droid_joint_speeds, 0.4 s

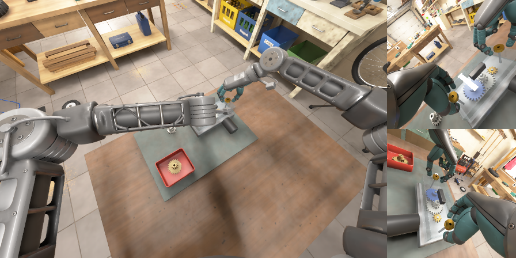R joints 93 52 -98 83 121 -60 -52, 590 -221 110, -1 0 -100, 26 97 0, 33, tips 15 23 124, 24 70 125, 6 71 125, -10 40 66. L joints 94 13 -97 100 57 -87 99, 516 -60 111, -1 -1 -100, -99 -14 1, 33, tips 15 -22 124, 24 -71 125, 6 -71 125, -10 -40 66. Torso joints 372. Base. Head -8 64. Camera 222 -8 596, 44 -6 -90, -13 -99 0

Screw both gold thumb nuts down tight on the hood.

[-0.12, -0.76, 0.15, -1.14, 0.18, -1.46, -2.00, 0.66, 0.000, 0.000, 0.000, 0.000, 0.000, 0.000, 0.000, 0.000, 0.000, 0.000, 0.000, 0.000, 0.00, -0.65, -0.04, -0.94, 0.63, -0.91, 1.50, 0.65, 0.000, 0.000, 0.000, 0.000, 0.000, 0.000, 0.000, 0.000, 0.000, 0.000, 0.000, 0.000, 0.003, 0.000, 0.000, 0.000, 0.00, 0.00]
